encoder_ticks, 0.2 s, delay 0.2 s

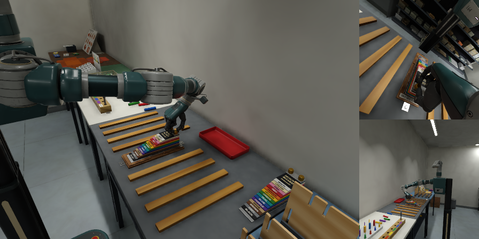R joints 82 17 -104 52 -63 103 40, 545 -94 86, -1 -1 -100, -100 8 1, 4, tips 15 33 107, 19 59 109, 6 45 63, -10 42 56, -22 41 51. Torso joints 772. Base. Camera 119 -808 598, 47 74 -47, 85 -53 0
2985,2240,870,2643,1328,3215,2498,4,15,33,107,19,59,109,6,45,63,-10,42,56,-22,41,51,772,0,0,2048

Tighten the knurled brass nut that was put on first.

2982,2243,875,2638,1335,3211,2510,0,17,39,104,20,52,105,6,45,63,-11,43,56,-22,41,51,772,0,0,2048
